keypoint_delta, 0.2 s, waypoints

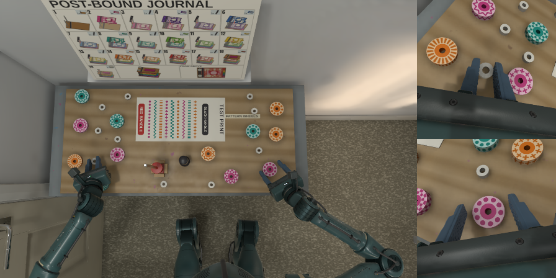R 235 1139 38, -36 69 62, 87 1 50, 67. L -405 1116 65, -23 69 68, 95 0 33, 22. Base. Camera 1185, 1 99 13, 100 -1 0

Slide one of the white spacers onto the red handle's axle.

R500500499501500501502500500 L570370465541500496579500524 B501500500
